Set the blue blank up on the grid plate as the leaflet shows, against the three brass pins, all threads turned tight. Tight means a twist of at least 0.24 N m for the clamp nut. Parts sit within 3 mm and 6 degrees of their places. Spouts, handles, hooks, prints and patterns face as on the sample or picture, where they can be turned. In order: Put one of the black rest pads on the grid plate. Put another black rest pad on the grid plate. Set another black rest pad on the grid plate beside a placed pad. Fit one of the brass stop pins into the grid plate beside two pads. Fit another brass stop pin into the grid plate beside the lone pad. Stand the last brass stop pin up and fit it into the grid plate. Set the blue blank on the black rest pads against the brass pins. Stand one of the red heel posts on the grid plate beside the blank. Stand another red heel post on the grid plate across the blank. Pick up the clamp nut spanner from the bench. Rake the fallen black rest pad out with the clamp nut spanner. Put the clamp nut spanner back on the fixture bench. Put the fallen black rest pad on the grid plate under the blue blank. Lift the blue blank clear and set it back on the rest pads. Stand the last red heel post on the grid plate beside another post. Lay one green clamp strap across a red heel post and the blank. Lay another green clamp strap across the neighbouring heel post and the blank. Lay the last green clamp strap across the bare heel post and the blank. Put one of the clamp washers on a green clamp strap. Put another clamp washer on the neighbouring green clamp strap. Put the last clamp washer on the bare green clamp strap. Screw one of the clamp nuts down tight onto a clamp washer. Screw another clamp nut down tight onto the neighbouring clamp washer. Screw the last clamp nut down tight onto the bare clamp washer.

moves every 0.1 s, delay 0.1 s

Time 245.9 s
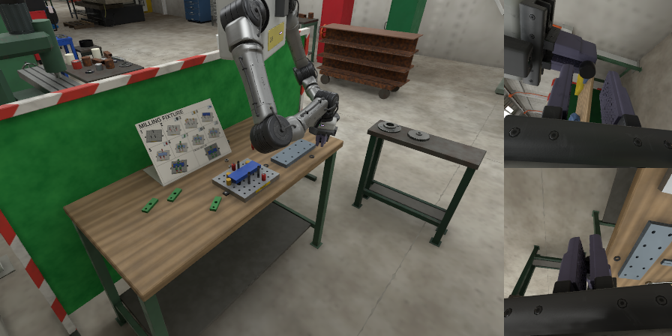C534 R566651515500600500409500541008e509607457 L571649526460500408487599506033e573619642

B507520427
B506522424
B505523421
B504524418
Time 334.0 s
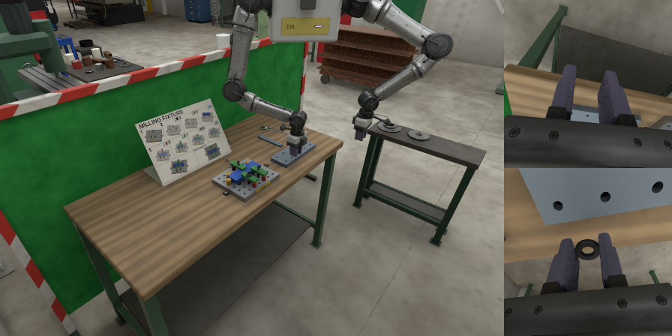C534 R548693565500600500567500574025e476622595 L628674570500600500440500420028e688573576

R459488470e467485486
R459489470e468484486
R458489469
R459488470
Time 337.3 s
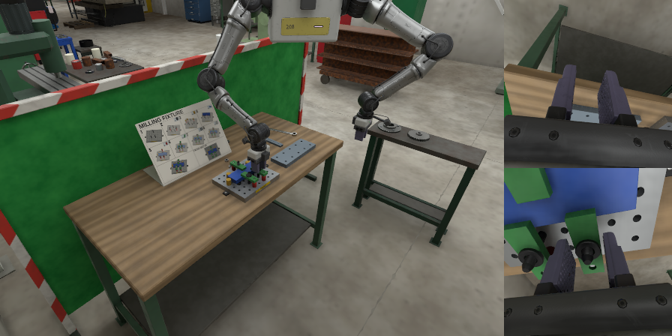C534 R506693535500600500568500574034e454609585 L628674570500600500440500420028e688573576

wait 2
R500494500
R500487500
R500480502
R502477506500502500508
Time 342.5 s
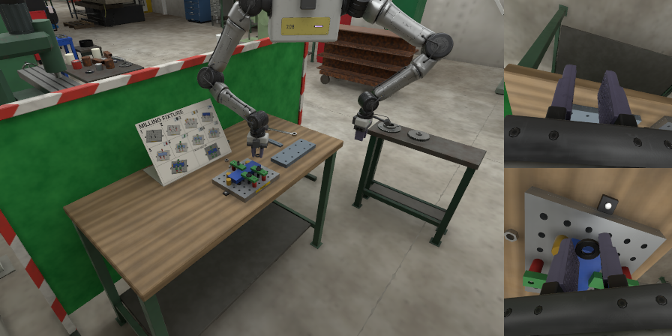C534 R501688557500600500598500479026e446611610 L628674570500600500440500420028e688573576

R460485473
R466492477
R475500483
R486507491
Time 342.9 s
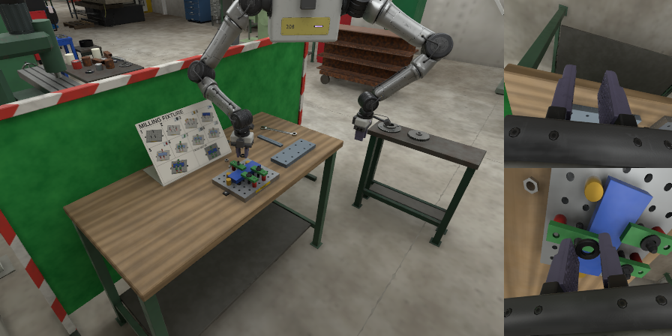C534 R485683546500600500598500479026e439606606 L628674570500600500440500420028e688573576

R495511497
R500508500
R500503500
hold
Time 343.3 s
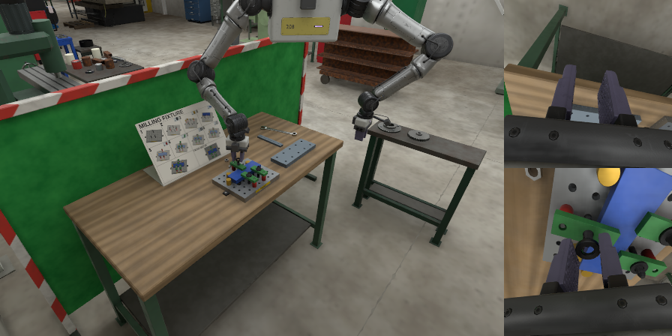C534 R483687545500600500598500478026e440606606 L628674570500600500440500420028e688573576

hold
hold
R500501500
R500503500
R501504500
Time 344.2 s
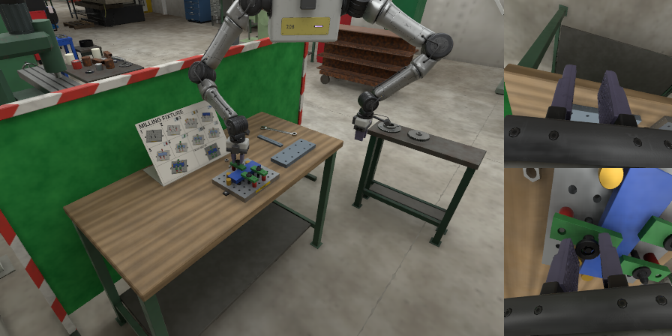C534 R483689545499600500598501479026e442607606 L628674570500600500440500420028e688573576

R500505500
R500505500
R500505500
R500505500
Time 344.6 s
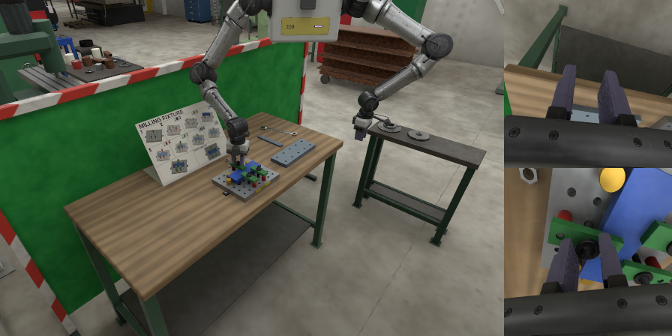C534 R483692545499600500598501479026e443608606 L628674570500600500440500420028e688573576

R500504500500500500510
R500503499500500500508
hold
hold
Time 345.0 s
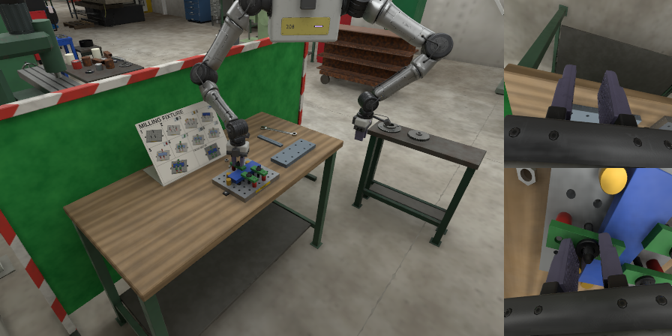C534 R483693545499600500598501479029e444609605 L628674570500600500440500420028e688573576

hold
hold
hold
hold
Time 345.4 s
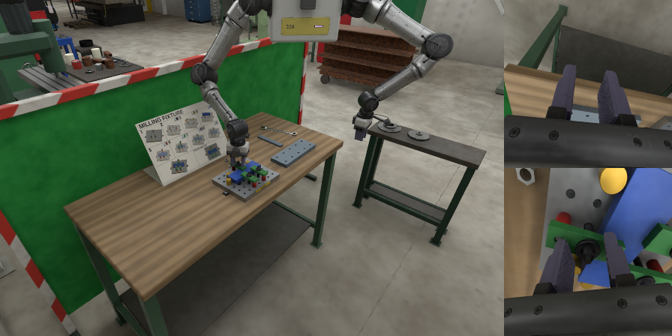C534 R483693545499600500598501479034e444609605 L628674570500600500440500420028e688573576

hold
hold
R500494501
R499488502e491493500
R496482507500499500500
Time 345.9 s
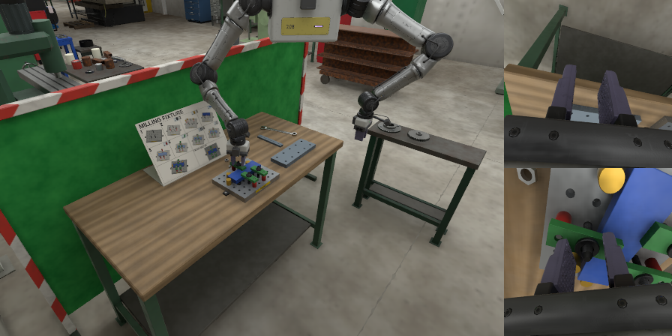C534 R483691545499600500598501479034e442607605 L628674570500600500440500420028e688573576

R493480512500496500500
R493487514500483500500
R494495512500469500500
R495500511501462500500
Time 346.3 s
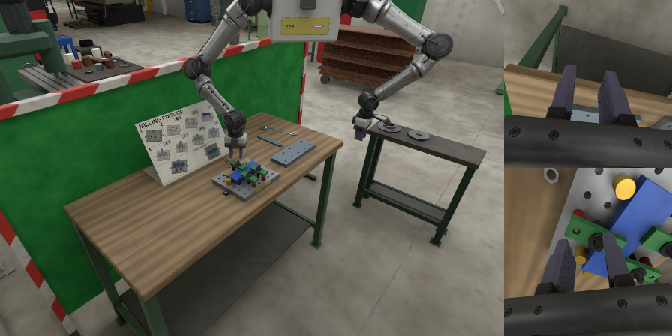C534 R480685550499600499600501503034e435601607 L628674570500600500440500420028e688573576

R494501512501460500500
R493503513500460500500
R493504515500461500500
R493505516500461500500
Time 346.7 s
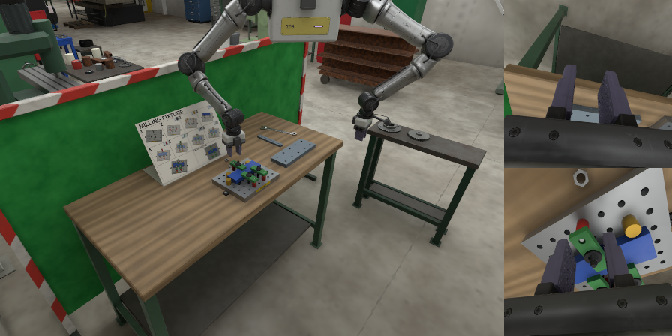C534 R477686556499600499581501559034e429596606 L628674570500600500440500420028e688573576

R492506516500461500500
R491507518501461500500
R491508518501460500500
R491508517500461500500
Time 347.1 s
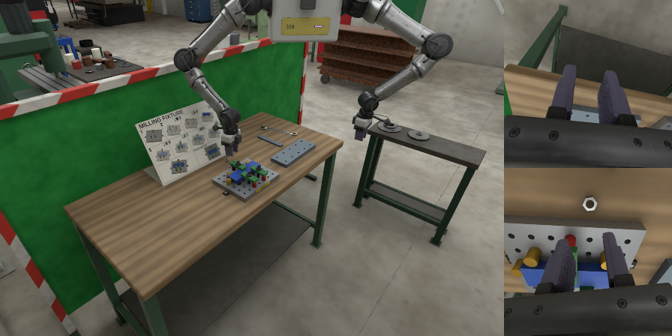C534 R474689563500600500534500594034e426591605 L628674570500600500440500420028e688573576

R491508517500461500500
R491507517500461500500
R492507516500461500500
R493509515500460500500
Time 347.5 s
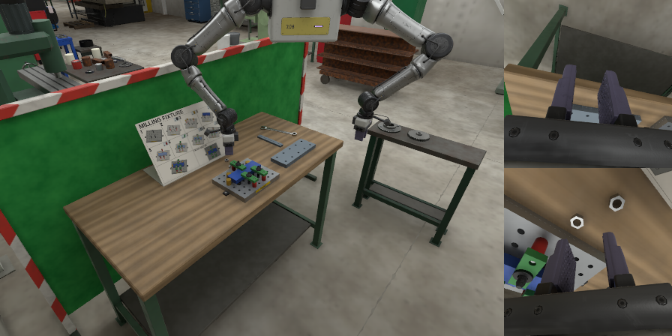C534 R470692571500600499476501597034e423588604 L628674570500600500440500420028e688573576

R493509514500461500500
R494509512500463500500
R495511511501467500500
R496516510501479500500
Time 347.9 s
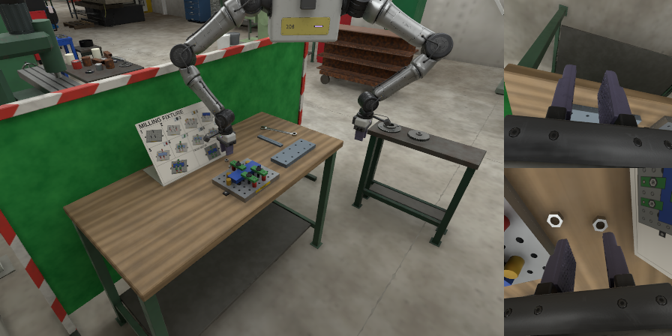C534 R467697576500600500428500570034e423587602 L628674570500600500440500420028e688573576

R496520510
R497519507
R499515503
R500508500
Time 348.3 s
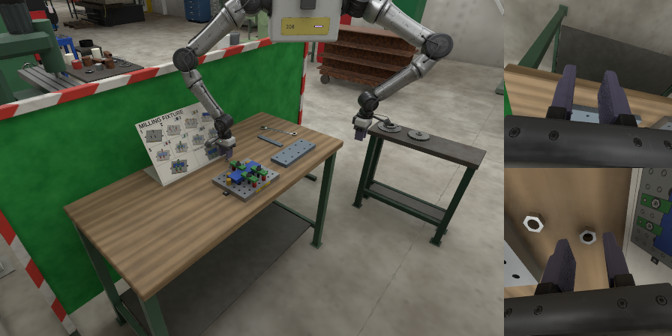C534 R466704579500600500424500565034e426591602 L628674570500600500440500420028e688573576

hold
hold
R500500500
hold
R500502500
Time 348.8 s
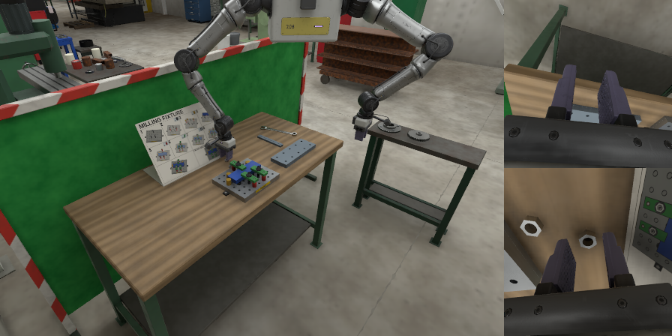C534 R466705579500600500424500565034e426591602 L628674570500600500440500420028e688573576

R500505500499500500500
R501509500
R501511500
R500510500
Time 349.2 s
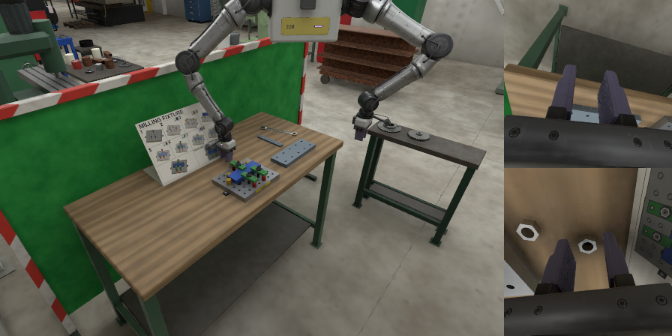C534 R466708579500600500424501565034e428593602 L628674570500600500440500420028e688573576

R500507500
hold
hold
R499500500500500500466
hold
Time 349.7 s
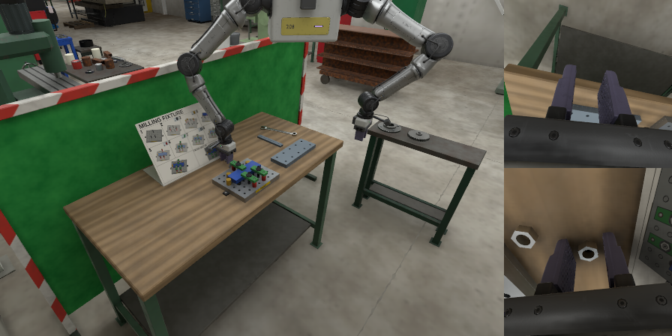C534 R466710579500600500424501565034e429595602 L628674570500600500440500420028e688573576

R500500500
hold
hold
hold
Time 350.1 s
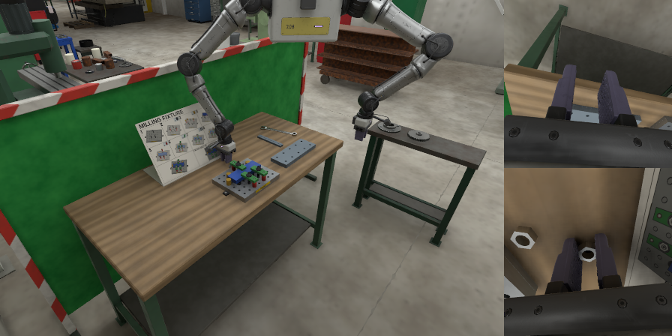C534 R466710579500600500424500565018e429595602 L628674570500600500440500420028e688573576

hold
hold
R500493500
R500484499
R500471497
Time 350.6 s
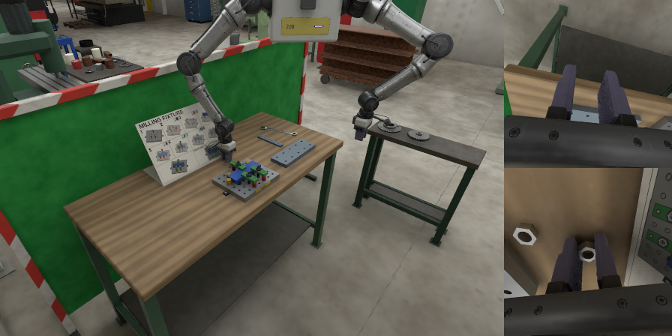C534 R466707579500600500424500565018e427593603 L628674570500600500440500420028e688573576

R503460494
R507456486500497500500
R512458478500493500500
R517469469500487500500
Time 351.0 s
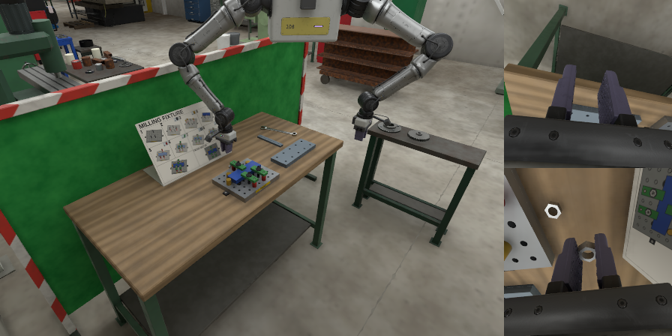C534 R469689573500600499421501561018e421583601 L628674570500600500440500420028e688573576

R520481461500482500500
R524492455500481500500
R525497451500481500500
R526500450500481500500e524510462
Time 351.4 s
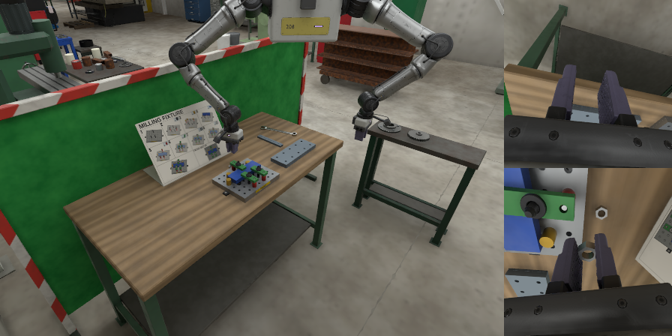C534 R478684555500600499407501538018e426585589 L628674570500600500440500420028e688573576

R526500449500480500500
R526499450500480500500
R526499451500481500500
R523500457500483500500
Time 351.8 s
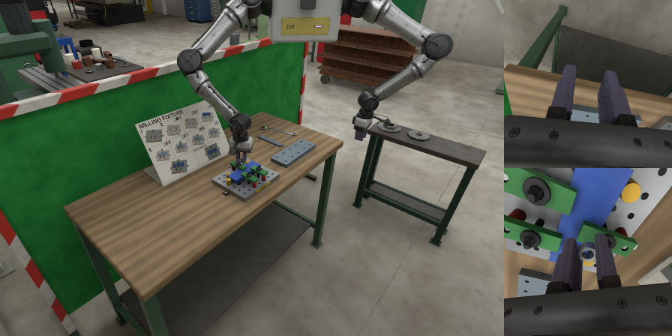C534 R490684533500600500400500509018e438588573 L628674570500600500440500420028e688573576

R518502465499486500500
R510506479499492500500
R505508491500497500500
R501506498
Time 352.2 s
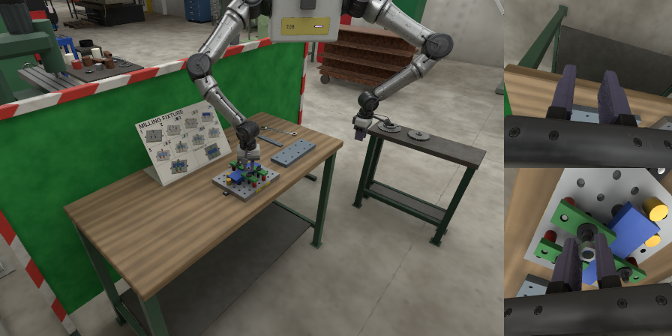C534 R495686523501600500400501495018e446590566 L628674570500600500440500420028e688573576

hold
hold
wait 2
R499502500
R499504500
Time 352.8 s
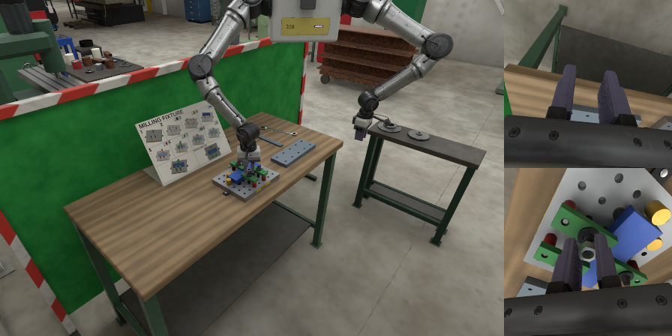C534 R495687523501600500400501495018e447591566 L628674570500600500440500420028e688573576

R500504501
R501504501
R500504500
R500504500
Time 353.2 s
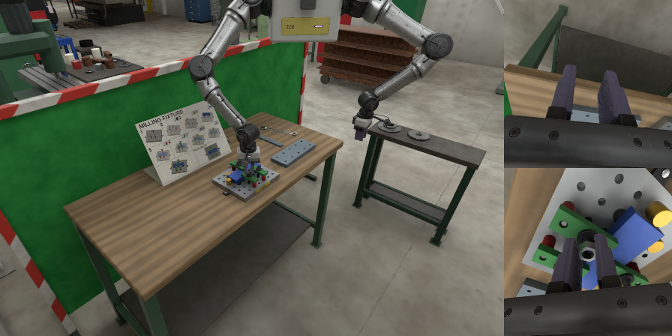C534 R495689523501600500400501495018e448592566 L628674570500600500440500420028e688573576

R500504500
R500503500
hold
hold
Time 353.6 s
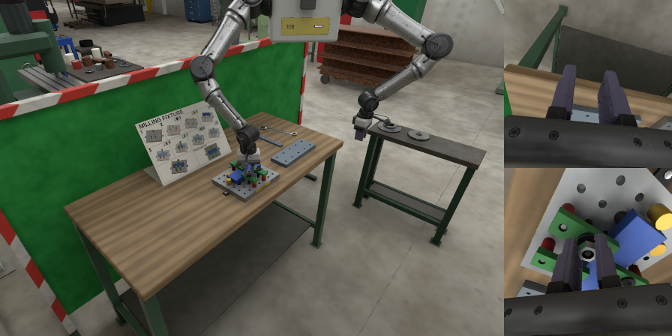C534 R495690523501600500400501495018e448592566 L628674570500600500440500420028e688573576

R500501500500513500500
R500501500500527500500
R500501500500541500500
R500501500500551500500
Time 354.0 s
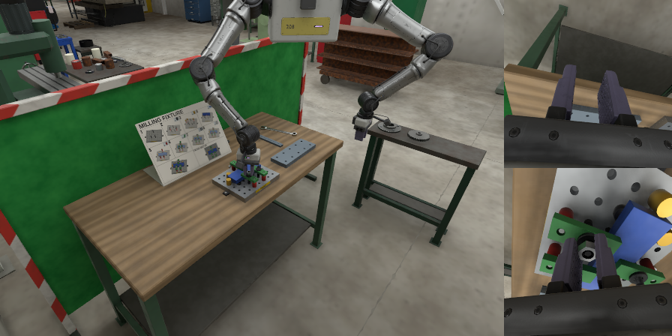C534 R495690523501600499405501531018e448594568 L628674570500600500440500420028e688573576

R500501500500556500500
R500501500500557500500
R500501500500557500500
R500501500500557499500e503509510
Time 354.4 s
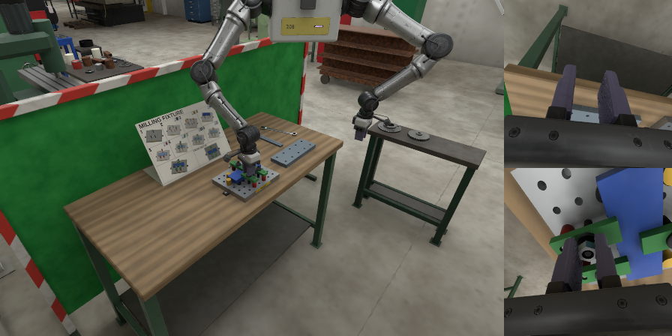C534 R495690523500600499459501591018e449599574 L628674570500600500440500420028e688573576

R500501500500557499500
R500501500500556500500
R500501500500556500500
R500501500500557499500
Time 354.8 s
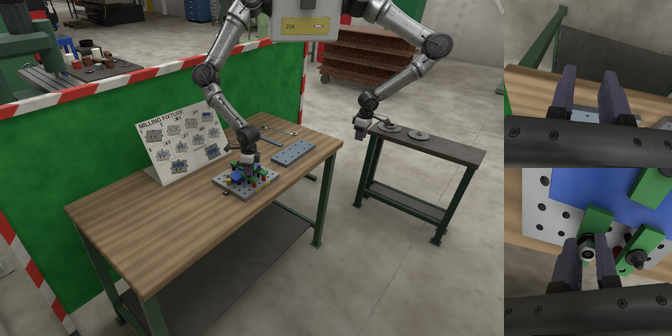C534 R495690523500600499540501592018e451603578 L628674570500600500440500420028e688573576

R500501500500557499500
R500501500500556500500
R500501500500557500500
R500501500500557499500e508512512
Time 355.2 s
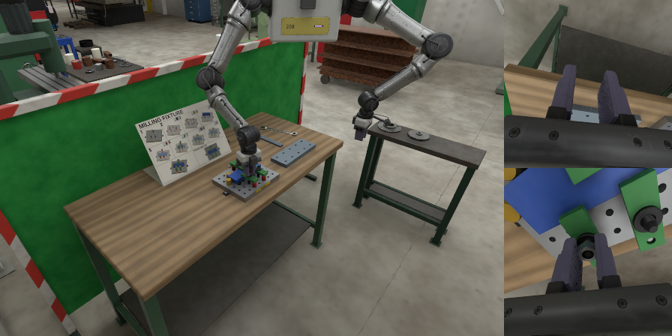C534 R495690523500600500595501531018e455609584 L628674570500600500440500420028e688573576

R500500500500556499500
R500500500500556499500
R500500500500557499500
R500500500500556499500
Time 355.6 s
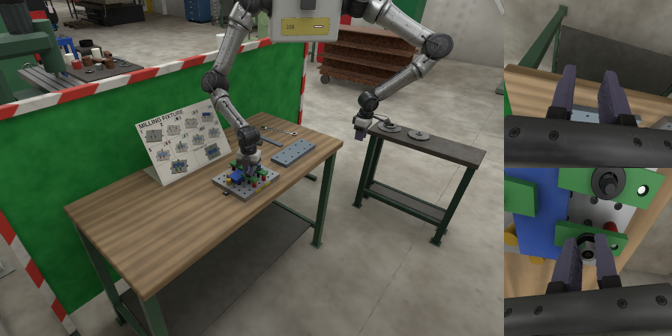C534 R495690523500600500586500449018e459614590 L628674570500600500440500420028e688573576

R500500500500556500500
R500500500500556500500e517511511
R500500500500556499500
R500500500500556499500
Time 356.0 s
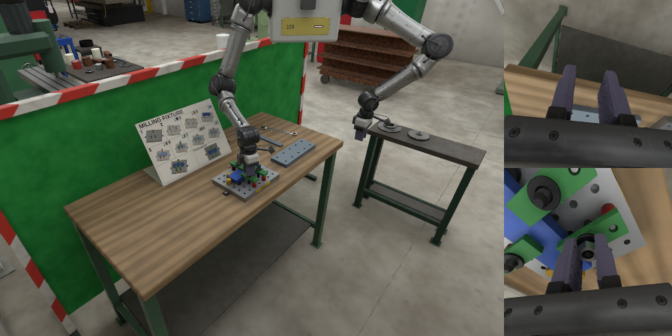C534 R495690523500600500520500402018e467619596 L628674570500600500440500420028e688573576

R500500500500556500500
R500500500500556500500e524509510
R500500500500556499500
R500500500500554499500
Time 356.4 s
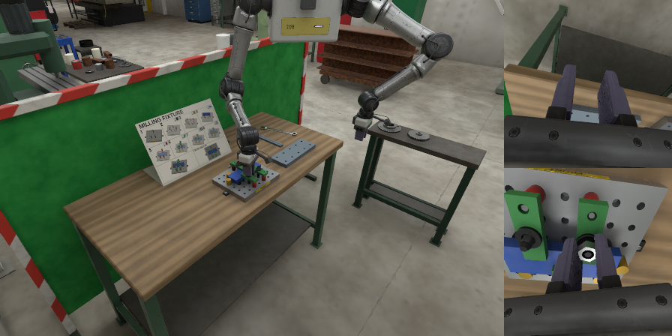C534 R495690523501600500440500420018e478624600 L628674570500600500440500420028e688573576

R500500500500545500500e530508507
R500500500500533500510e534507505
R500500500500518500500e528504503
R500500500500506500500
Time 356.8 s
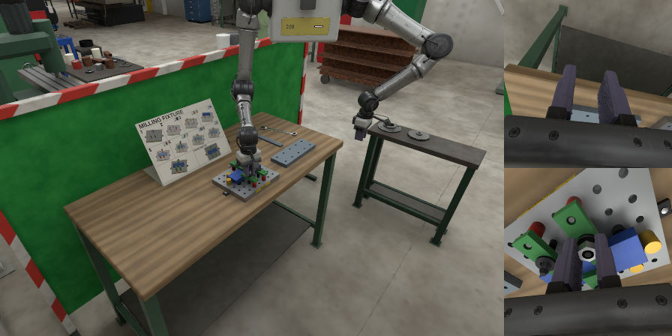C534 R495690523500600499409500459018e491626603 L628674570500600500440500420028e688573576

Re507501500
hold
hold
R500499500500500500500
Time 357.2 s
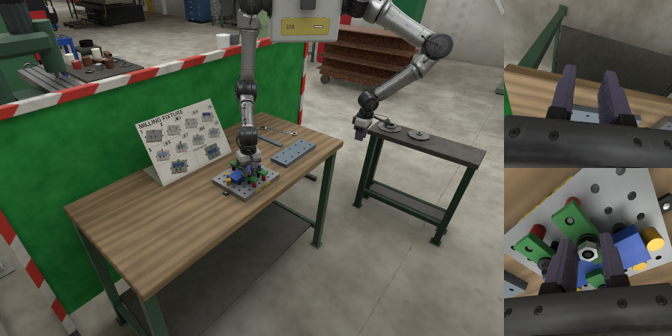C534 R495690523500600500408500460028e493627603 L628674570500600500440500420028e688573576

hold
R500500500
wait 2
R500500500500486500500
R500500500500471500500
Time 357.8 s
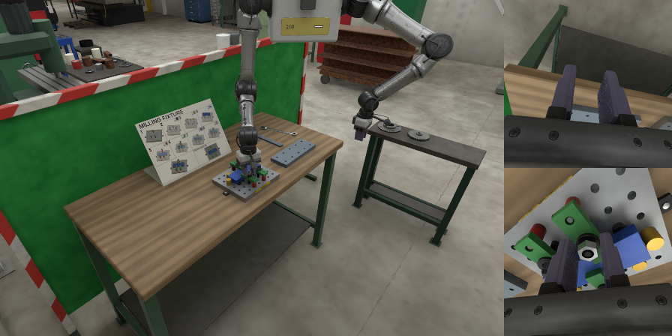C534 R495690523501600500409500458028e492626603 L628674570500600500440500420028e688573576

R499500500500457500500
R500500499500447500500e468494494
R500500500500442500500
R499500500500440500500
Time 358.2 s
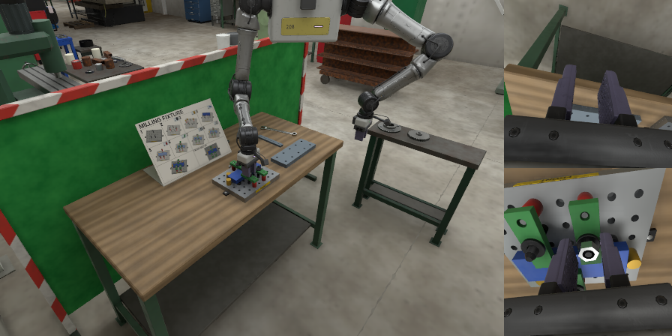C534 R495690523500600500457500410028e480624601 L628674570500600500440500420028e688573576

R500500500500440499500
R500500500500441500500
R500499500500441500500e473487487
R500500500500441500500
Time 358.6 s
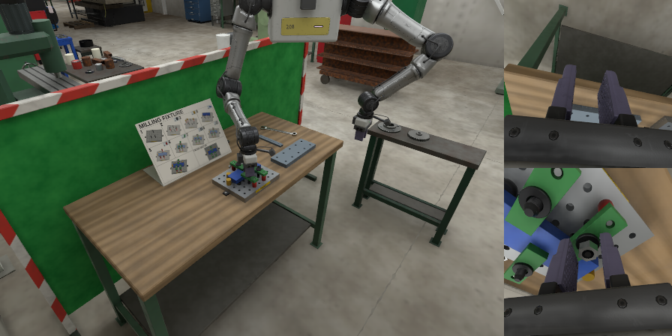C534 R495690523500600500543500410028e468620596 L628674570500600500440500420028e688573576

R499500499500441500500
R500500500500441500500
R500499500500440500500
R500500500500440500500
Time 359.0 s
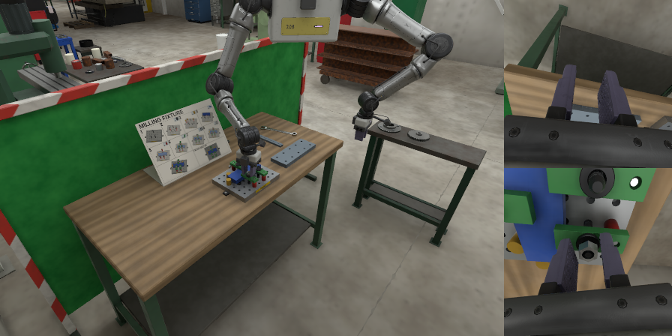C534 R495690523500600500597500477028e459614590 L628674570500600500440500420028e688573576

R500500500500441500500
R500500500500441500500
R500499500500441500500
R500499500500441500500
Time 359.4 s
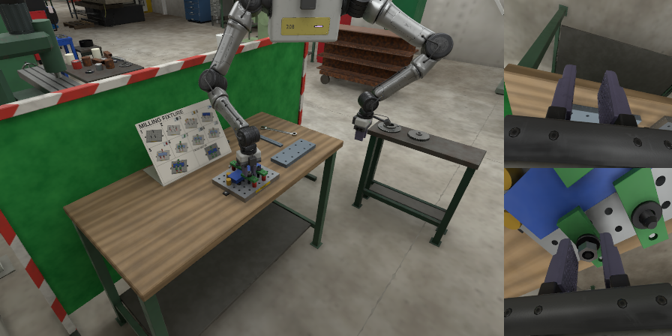C534 R495690523500600499579500561028e454608584 L628674570500600500440500420028e688573576

R501500500500440500500
R500500499500440500500
R500500499500441500500
R500500500500441500500e494486484
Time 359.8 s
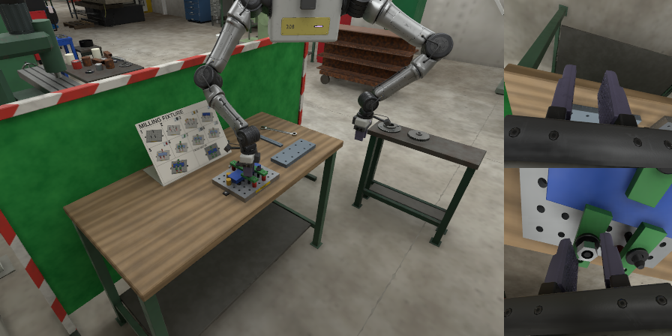C534 R495690523500600499502501600028e451603578 L628674570500600500440500420028e688573576

R500500501500441500500
R500499500500441500500
R500500500500440500500
R500500499500440500500
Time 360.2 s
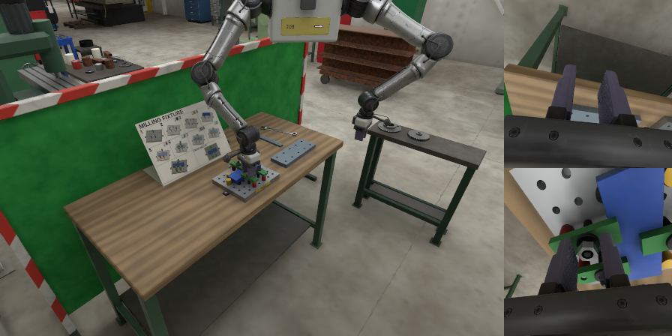C534 R495690523501600500424501565028e449598572 L628674570500600500440500420028e688573576

R500500500500441500500
R500500500499443500500
R500500500499452500500
R500500500500464500472
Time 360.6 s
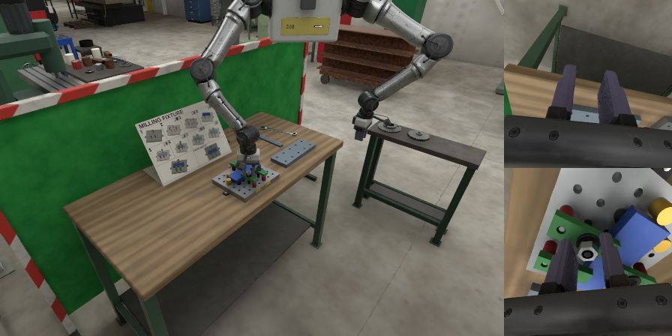C534 R495690523501600499401501484028e448593567 L628674570500600500440500420028e688573576

R501499500500480500500
hold
R500500500500499500500
hold
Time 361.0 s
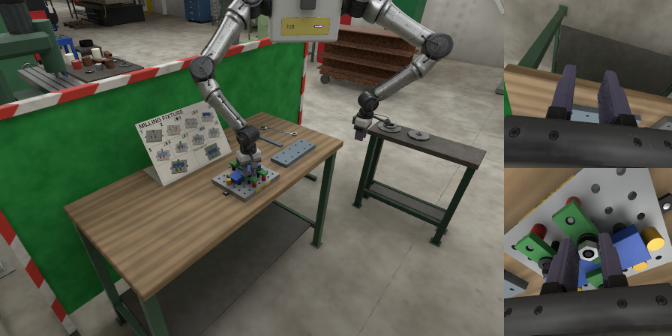C534 R495690523501600499408500460019e448592566 L628674570500600500440500420028e688573576

hold
hold
hold
R500500500500513500500
R500500500500528500500
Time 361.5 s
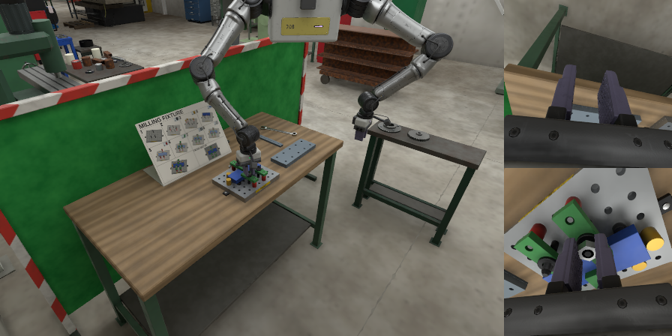C534 R495690523501600499406500467018e448593567 L628674570500600500440500420028e688573576

R500501500500542500500
R500501500501551500500
R500501500501555500500
R500500500500557500500
